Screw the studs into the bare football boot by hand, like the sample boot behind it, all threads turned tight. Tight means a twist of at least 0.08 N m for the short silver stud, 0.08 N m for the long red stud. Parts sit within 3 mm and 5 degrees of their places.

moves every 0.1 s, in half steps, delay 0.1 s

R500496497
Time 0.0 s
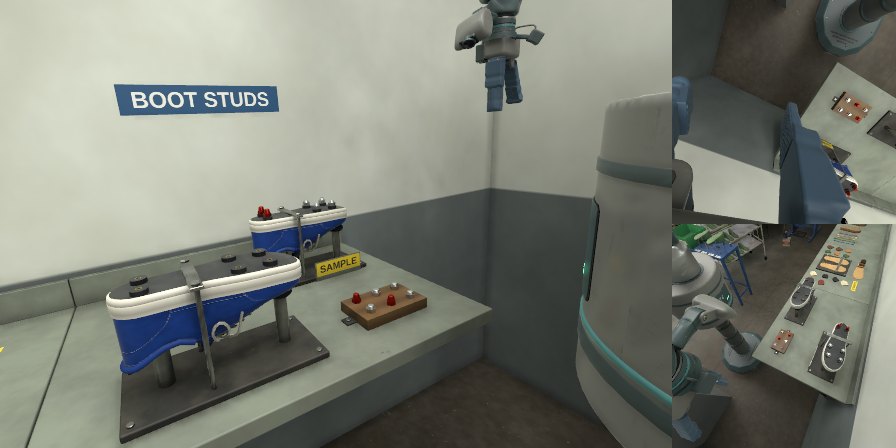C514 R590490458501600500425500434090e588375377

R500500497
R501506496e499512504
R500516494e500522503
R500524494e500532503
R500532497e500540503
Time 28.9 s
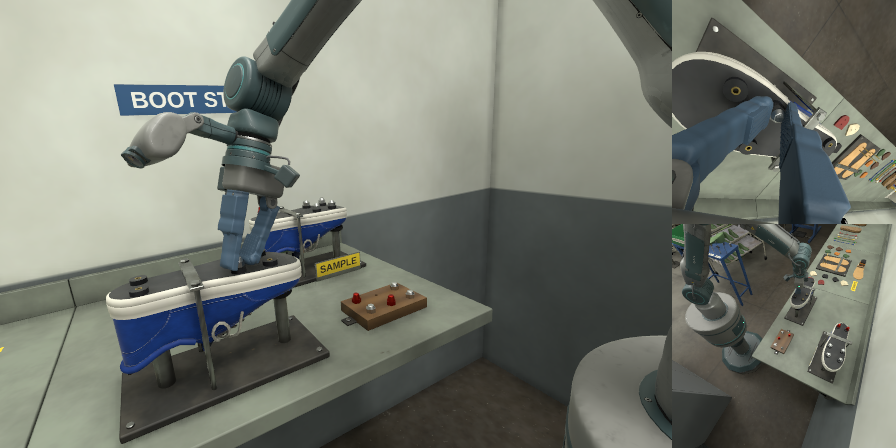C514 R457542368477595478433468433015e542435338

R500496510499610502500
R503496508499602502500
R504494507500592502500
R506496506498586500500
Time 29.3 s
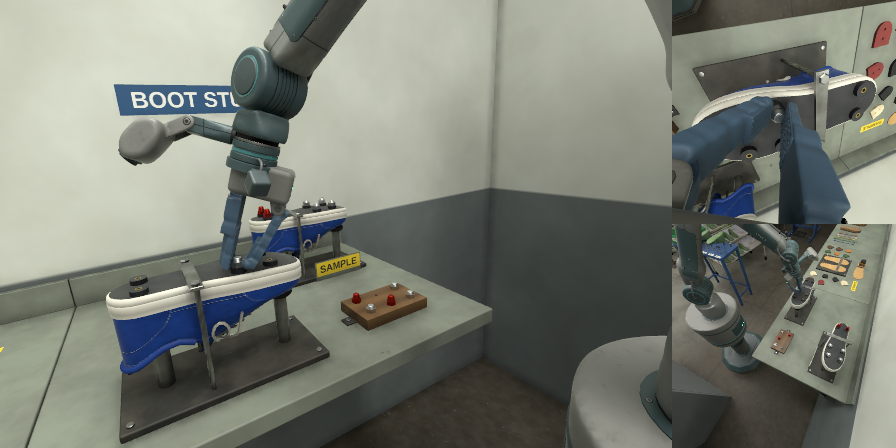C514 R456542370467595501405467501015e548430331

R507496505498586500500
R507496504498586501500
R508496503500588500500
R509496504500592500500
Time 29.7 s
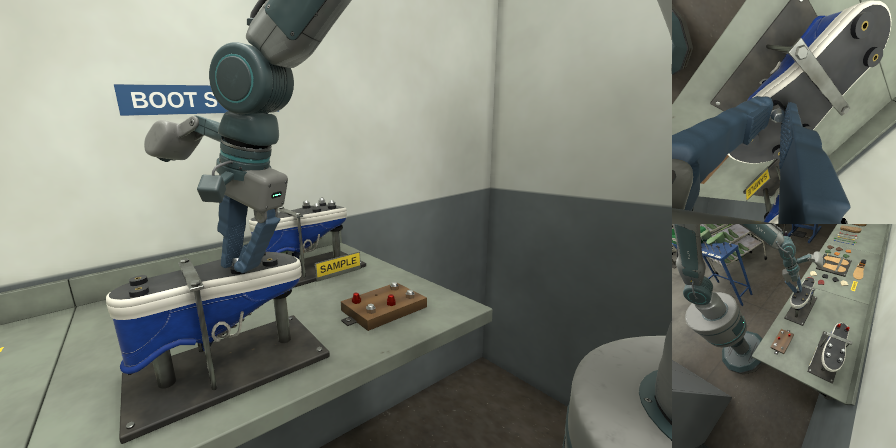C514 R457542371474595519423468555015e547430327

R510496502500596500500
R509496502499582502510
R505496498499546502505
R503496499
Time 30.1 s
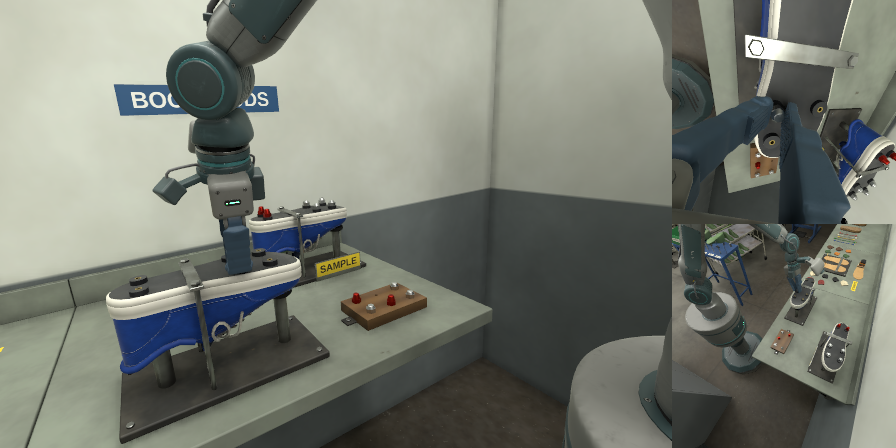C514 R458542372490594531471467590015e541432325

hold
hold
hold
R502492501500480500500
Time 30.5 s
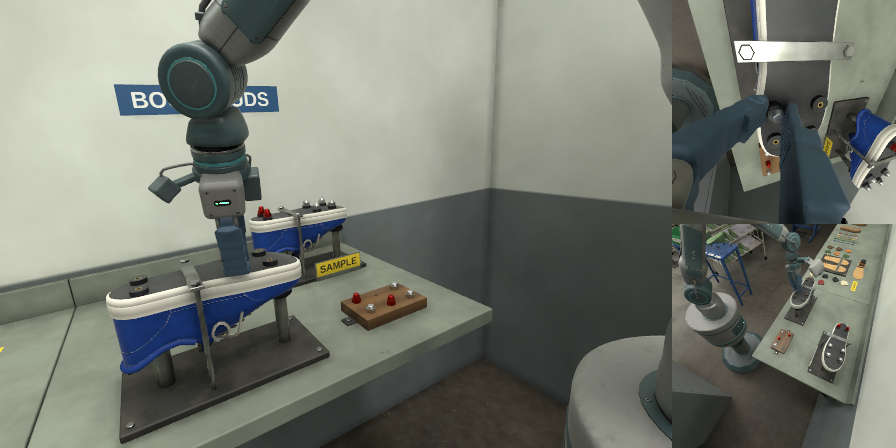C514 R458542372492594532477467592020e541432325

R497486501500458500500
R496484499500432500500
R495486496500416500500
R496490495500408500500
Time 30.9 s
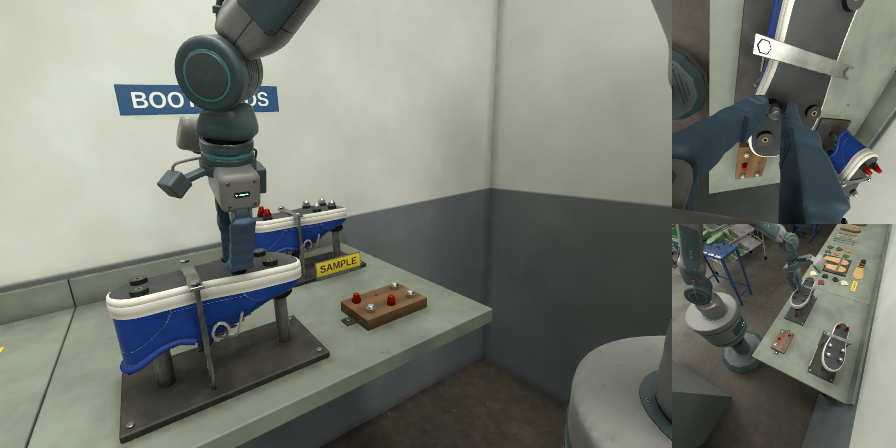C514 R457540372482595527447467579020e544431326

R497494494499408501500
R497496492500410503500
R498498492501410502500
R501498491500410500500
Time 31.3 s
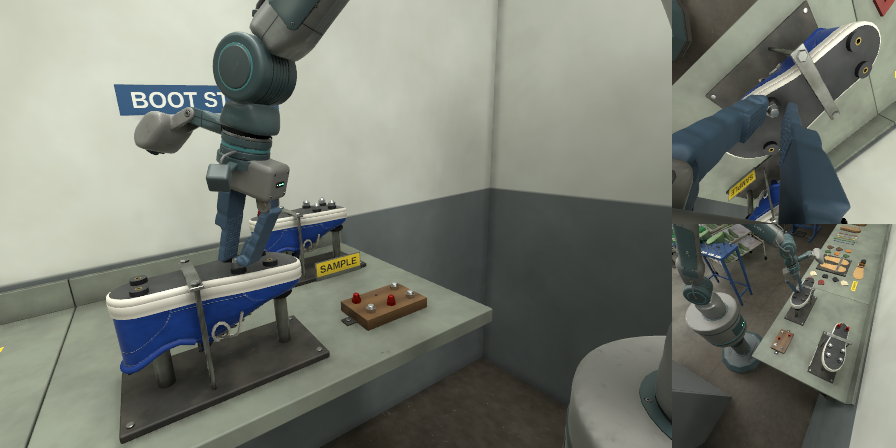C514 R456539371469595511411467531020e549429328

R502498489500406500500
R504496488500400500500
R506496489500392500500
R507498490498386499500
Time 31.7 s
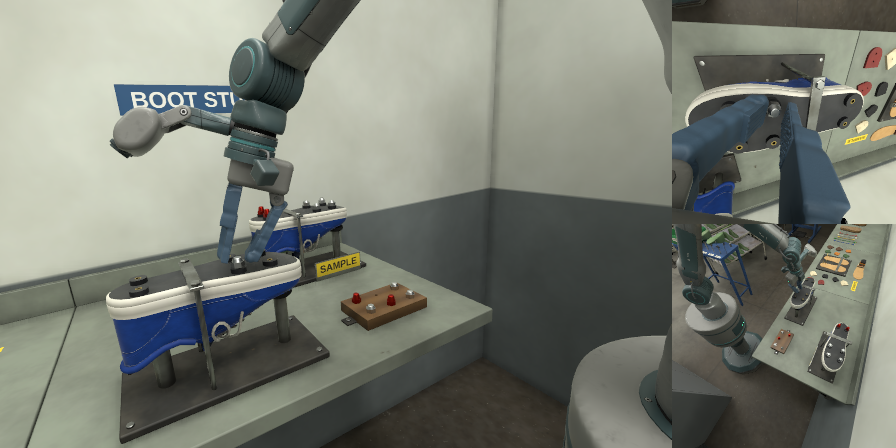C514 R456539369470595490411468468020e547431332

R510498490497384501500
R512498492499384502500
R514498492500384500500
R515500495500384500500
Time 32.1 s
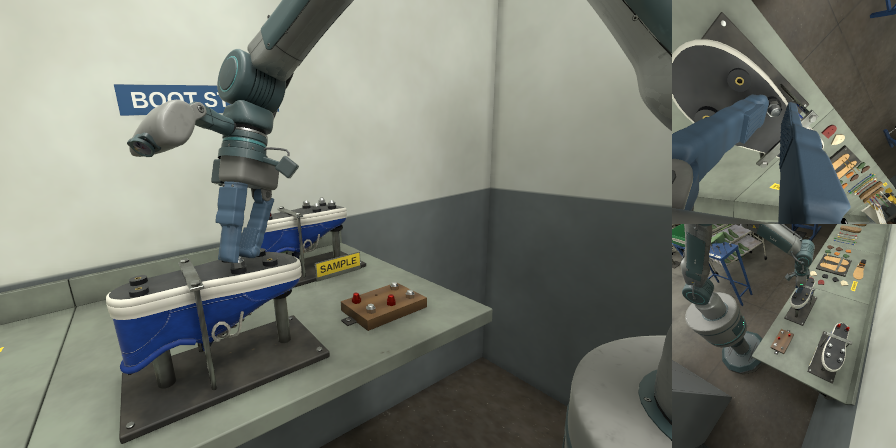C514 R458539367486595471462468413020e540436339

R514500497500384500500
R516498501500384498500
R514498502500386498500
R513498505501386498500
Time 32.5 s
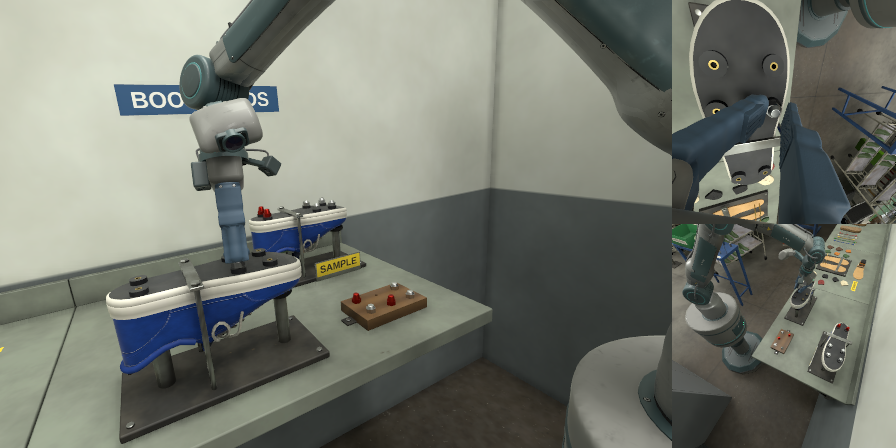C514 R460539367512595470538468413020e531443342

R513498506500386500500
R511498508501384501500
R509498511503384501500
R505498513502384499500
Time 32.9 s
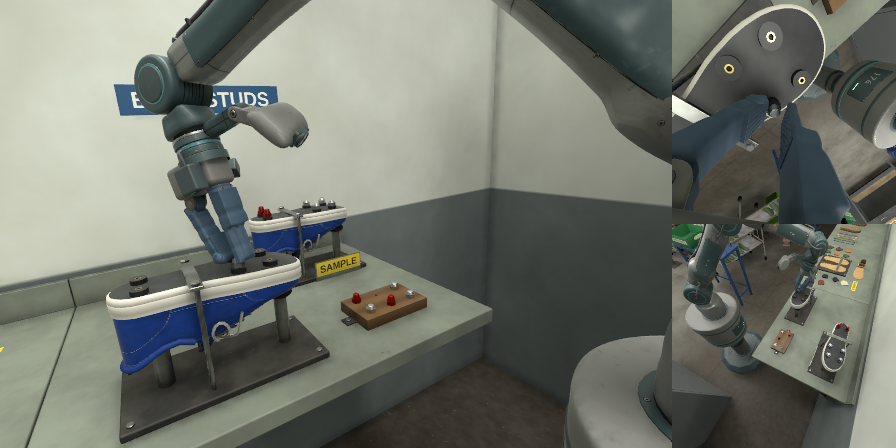C514 R462539369530595489589468468020e524447339

R502498512502386500500
R500502512502386500500
R500504510502394500500
R499508506502418501500
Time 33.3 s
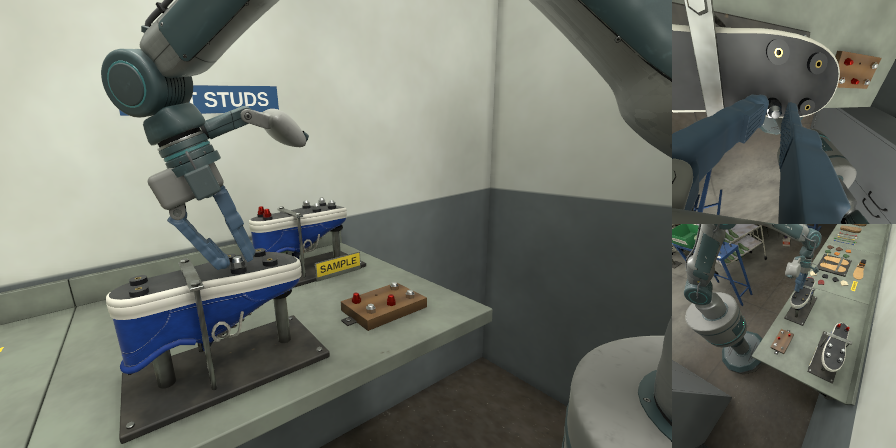C514 R462540371529595514584467543020e525444333

R498510503502448501500
R499506501501476501500
hold
hold
